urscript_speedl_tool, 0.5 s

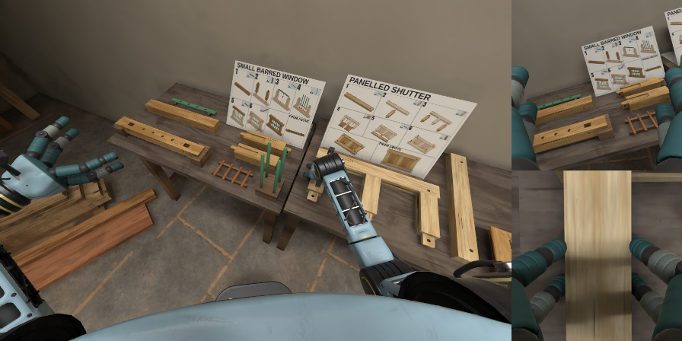R 250 653 417, 19 89 42, 91 0 -42, 50, tips 19 -32 130, 19 34 131, -19 34 131, -19 -32 131. L -352 315 280, 52 7 85, 82 25 -52, 112, tips 19 66 131, 19 -66 131, -19 -66 131, -19 66 131. Base. Camera 676, 0 83 56, 100 0 0

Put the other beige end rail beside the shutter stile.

speedl(in_tool([0.032, 0.002, -0.060, 0.00, 0.00, 0.00]), a=5) # right
rq_move(97) # right
set_thumb([0.000, -0.028, 0.000]) # right
set_index([0.000, 0.024, 0.000]) # right
set_middle([0.000, 0.024, 0.000]) # right
set_ring([0.000, -0.031, 0.000]) # right
speedl(in_tool([0.000, 0.001, 0.000, 0.00, 0.00, 0.00]), a=5) # left
rq_move(0) # left
set_thumb([0.000, 0.000, 0.000]) # left
set_index([0.000, 0.000, 0.000]) # left
set_middle([0.000, 0.000, 0.000]) # left
set_ring([0.000, 0.000, 0.000]) # left
set_base([0.000, 0.000, 0.000])
